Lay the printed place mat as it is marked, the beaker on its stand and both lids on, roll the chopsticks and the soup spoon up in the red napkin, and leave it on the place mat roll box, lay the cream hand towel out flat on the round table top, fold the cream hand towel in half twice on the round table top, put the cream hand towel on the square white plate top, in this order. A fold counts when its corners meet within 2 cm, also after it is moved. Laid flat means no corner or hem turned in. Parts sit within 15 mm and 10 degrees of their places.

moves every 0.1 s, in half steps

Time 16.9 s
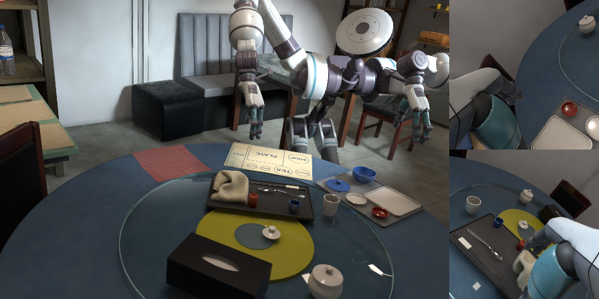C526 R537634590500600500515500401119t521486652i530630654m506630655e529521712 L680621578500600501483499599119t522514652i530370654m506370654e784586637

hold
R500496500e505492497 L500496500e499506498
R500488500e514476493 L500486500e496518491
R500476500e522460490 L501474502e492522488
R501464502e522448490 L501466502e491514489
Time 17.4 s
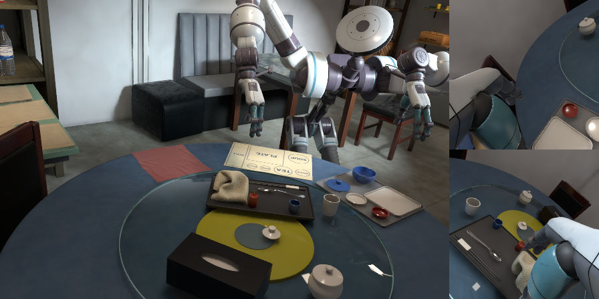C526 R537631590500600499515499401119t521486652i530630654m506630655e531517711 L680617579500600501483499599119t522514652i530370654m506370654e784588636

R501454502e522442493 L500456500e489502490
R498444501e519442497 L498444501e486496490
R498446501e513448501 L498444501e486490493
R499450498e505454504 L500450500e490484495
R500456500e499458503 L500456500e492480498
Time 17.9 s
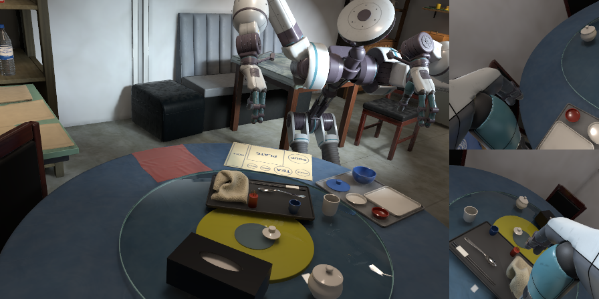C526 R537617590500600499515499401119t521486652i530630654m506630655e535503711 L680604579500600501483499599119t522514652i530370654m506370654e781587634

R500456500e499458503 L500456500e492478498
R500456500497500499500e499458503 L500458500497500499500e493476500
R500456500e499458503 L500456500e493476500
R500456500e499458503 L500454500e490476499
R500456500e500458500 L500456500e490474499
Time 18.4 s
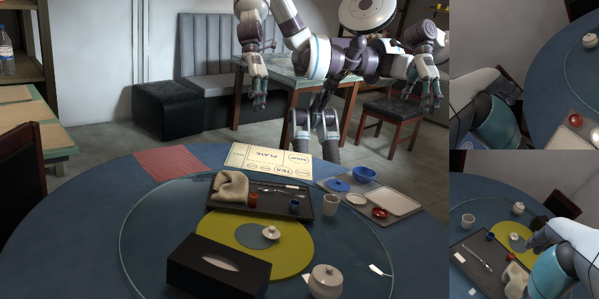C526 R537606590500600498515498401119t521486652i530630654m506630655e535493712 L680592579500600499484501599119t522514652i530370654m506370654e779581634

R500456500e500456500 L500458500e491474501
R500456500e500454500 L500456500e491470501
R500452500e500454500 L500452500e491470501
R500454500e500454500 L500454500e489472502
R500454500e502454499 L500454500e489472502
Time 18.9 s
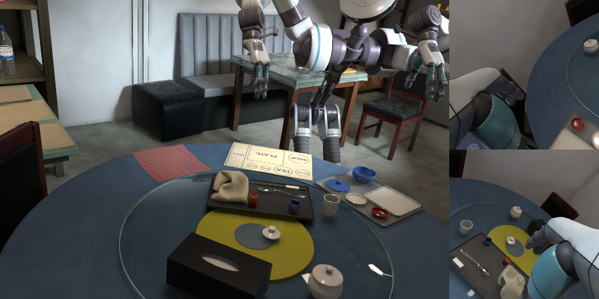C526 R537594590500600498515498401119t521486652i530630654m506630655e535481712 L680580579500600499484501599119t522514652i530370654m506370654e777573634

R500458500e501454497 L500458500e491474504
R500456500e502452496 L500458500e488476503
R500460500e501450494 L500460500e486480504
R500466500e500452488 L500468500e488484508
R500478500503500501500e495460484 L501480497503500501500e489492509
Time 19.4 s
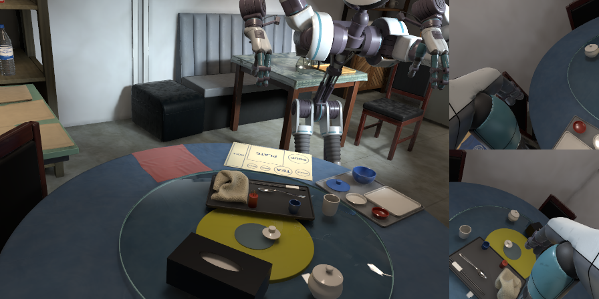C526 R537584590501600498515498401119t521486652i530630654m506630655e536469711 L680570579500600499484501599119t522514652i530370654m506370654e774568635

R499492498e497476485 Le488510503
R501502497 L501506497
hold
R500496500
hold
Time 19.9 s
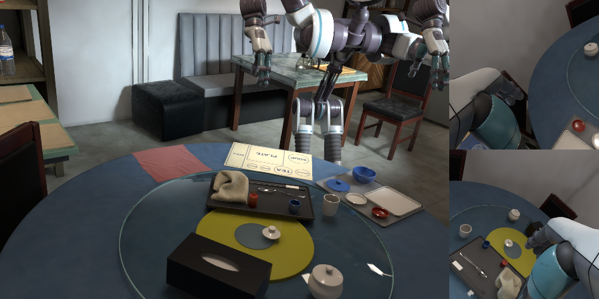C526 R537584590500600500515500401119t521486652i530630654m506630655e535466708 L680571578500600501484499599119t522514652i530370654m506370654e772570636

L499496503
hold
B498497500
B495492500
B492486500
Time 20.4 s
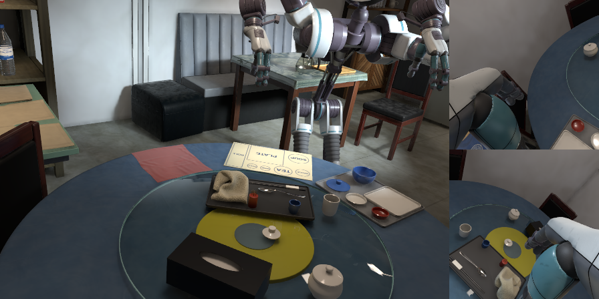C526 R536584591500600500515500401119t521486652i530630654m506630655e534466709 L679571579500600501484499599119t522514652i530370654m506370654e771569636

B489481500
B485475500
B482471500
B480467500
B479465500
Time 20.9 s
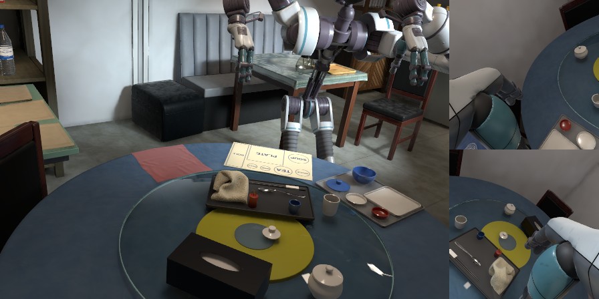C526 R522584596500600500515500401119t521486652i530630654m506630655e520466715 L665571585500600501484499599119t522514652i530370654m506370654e757569642

B478462501
B477461501
B477461501
B478463500
B479464500
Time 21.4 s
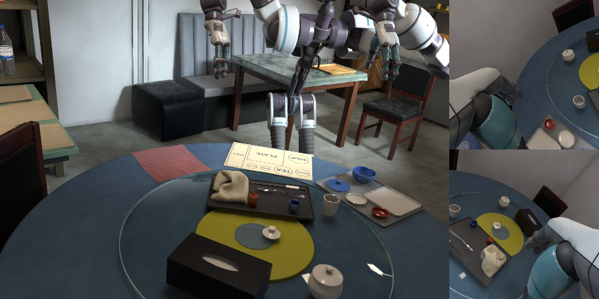C526 R499584605500600499516499401119t521486652i530630654m506630655e499466722 L642571594500600501483499599119t522514652i530370654m506370654e737569650

B480466500
B482470500
B484474500
B487479500
B490484500
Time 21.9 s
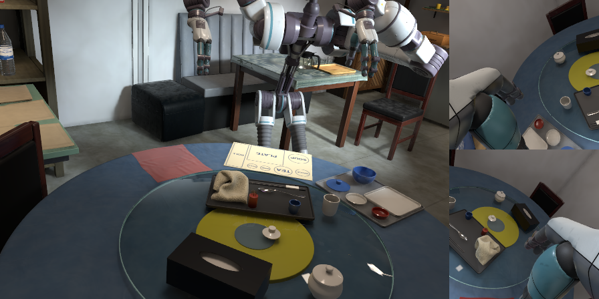C526 R484584611500600499516499401119t521486652i530630654m506630655e483466729 L627571600500600501483499599119t522514652i530370654m506370654e721569657

B494490500
hold
hold
hold
L509512499e515490509
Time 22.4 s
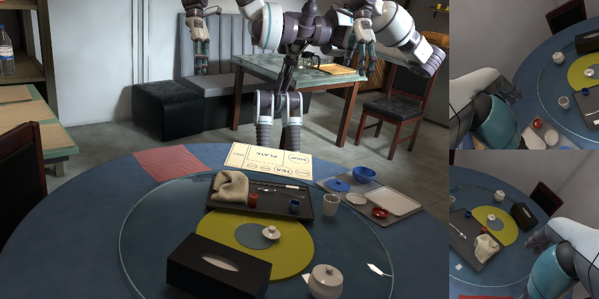C526 R483584611500600500516500401119t521486652i530630654m506630655e481466730 L626571600500600501483499599119t522514652i530370654m506370654e718569658

L512526504e533478521
L524546508e555474536
L534562509e567474547
L546582508e567490552
L550584508e559516550
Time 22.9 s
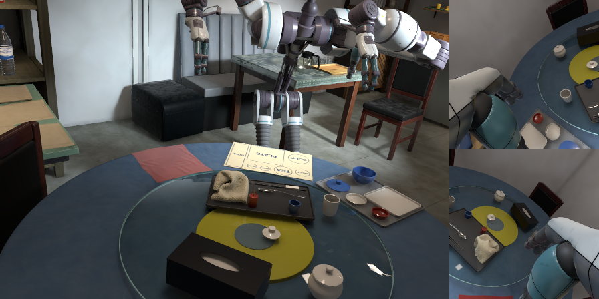C526 R482584612500600499516499401119t521486652i530630654m506630655e480466730 L634586602500600501483499599119t522514652i530370654m506370654e730564667

L550588508e552542547
L548588507e547548546
L546586508e545546547
L547586510e542544549
L547586510e537550550
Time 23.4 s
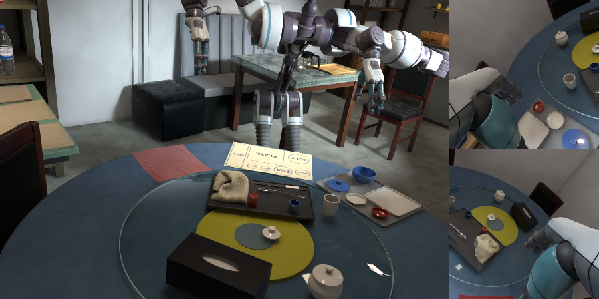C526 R483584612500600500516499401119t521486652i530630654m506630655e481466730 L645606604500600501483499599119t522514652i530370654m506370654e742575679

L549586509e537556553
L549588509498502501500
L549588509
L546586508
L546588508
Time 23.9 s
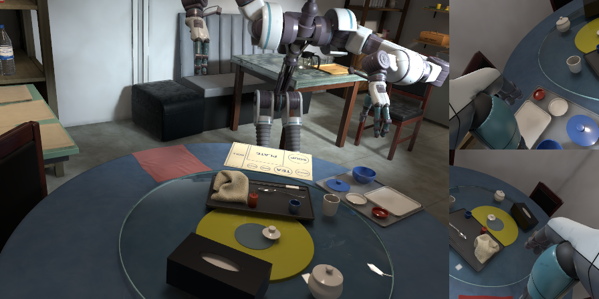C526 R483584612500600499516499401119t521486652i530630654m506630655e481466730 L658630606499600500484500599119t522514652i530370654m506370654e751587692

L544588509e524526549
L540586507e521522543
L529580505e512524533
L518576502e503528522
L508572502e498530516
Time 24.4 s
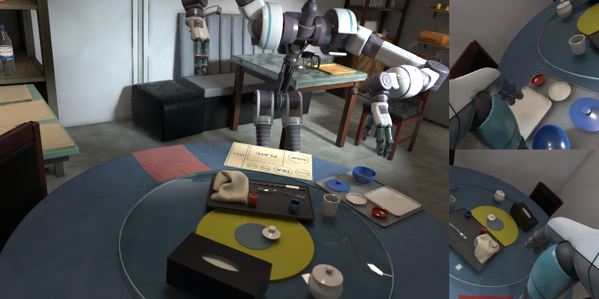C526 R483584612500600499516499401119t521486652i530630654m506630655e481466730 L666651608499600500484500599119t522514652i530370654m506370654e755594702

L501572502e497528509
L498568501
L500562500
L500548500
L500532500
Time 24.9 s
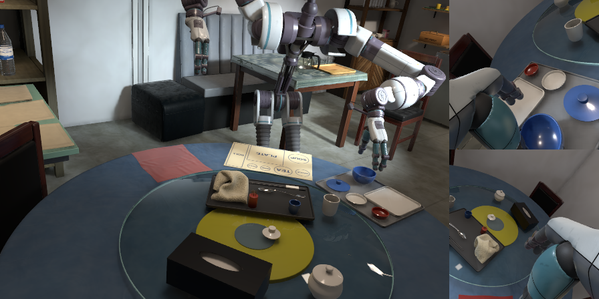C526 R483584612500600500516500401119t521486652i530630654m506630655e481466730 L666665608499600500484499599119t522514652i530370654m506370654e754601704

L500514500
hold
hold
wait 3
L497498499
hold
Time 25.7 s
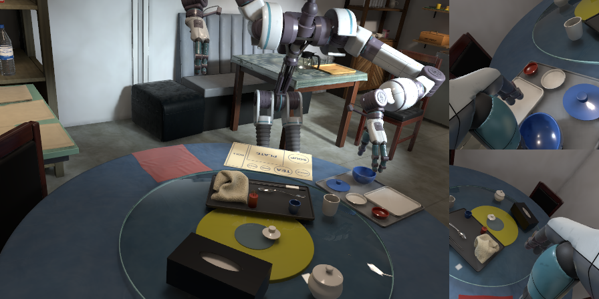C526 R483584612500600500516500401119t521486652i530630654m506630655e481466730 L666667608499600500484500599119t522514652i530370654m506370654e754602704

hold
hold
L501506502t500499500i500501500m500502500
L501514502t500498500m500501500
L498526501t500490503i500507502m500505500
L497536499t500499501i500501501m500502500e493510497
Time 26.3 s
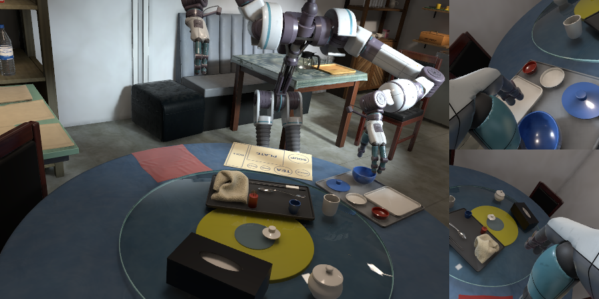C526 R483584612500600500516499401119t521486652i530630654m506630655e481466730 L666669608499600500484500599119t522511652i530372654m506371654e753603704

L498544501
L501544502
L499544503
L498540501499500498500
L498532501
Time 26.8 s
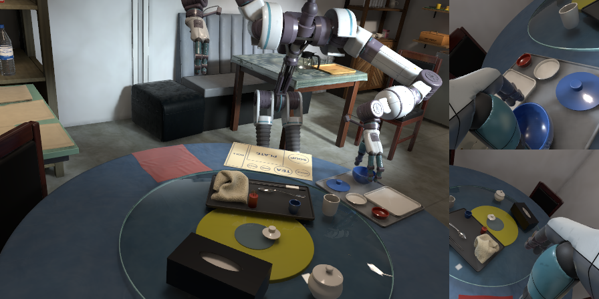C526 R483584612500600500516499401119t521486652i530630654m506630655e481466730 L665680608500600500484500599117t522511653i530375655m506373654e751608705

L498520501
L499508498
hold
L500500500
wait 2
Lt500496501i500501500m500504500
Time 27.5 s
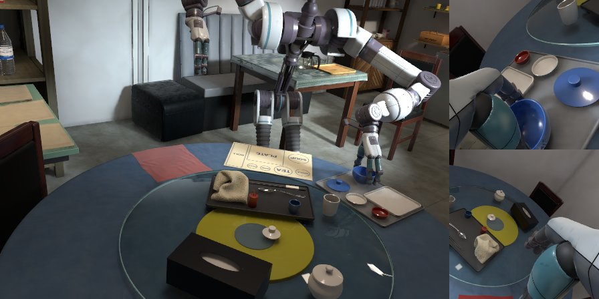C526 R483584612500600500516499401119t521486652i530630654m506630655e481466730 L665683608500600500484500599117t522511653i530375655m506373654e751609705

Lt500494501i500502500m500505500
Li500501499m500505500
Lt500497500i500493498m500505500
Lt500503500m500505500
Lm500505500
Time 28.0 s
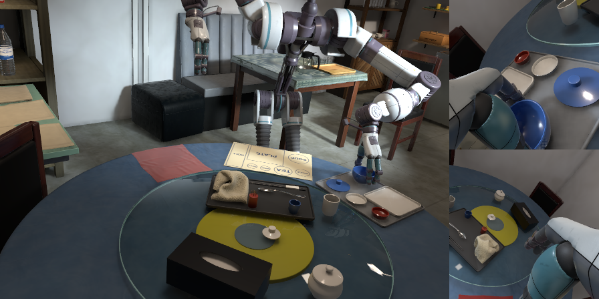C526 R483584612500600500516500401119t521486652i530630654m506630655e481466730 L665683608500600500484500599107t522506654i530376655m506381654e751609705

Lm500505500
Lm500505500
Lm500505500
Lm500505500
Lm500505500
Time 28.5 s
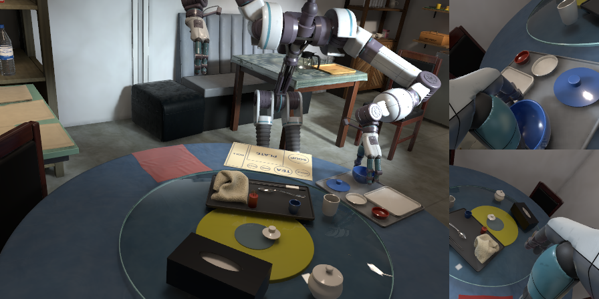C526 R483584612500600500516500401119t521486652i530630654m506630655e481466730 L665683608500600500484500599108t522510653i530373655m506388654e751609705

Lt500499500m499500500
Lt500493502i500503501m500501500
Lt500485503i500509502m500503500
Lt500481503i500511503m500506500
hold
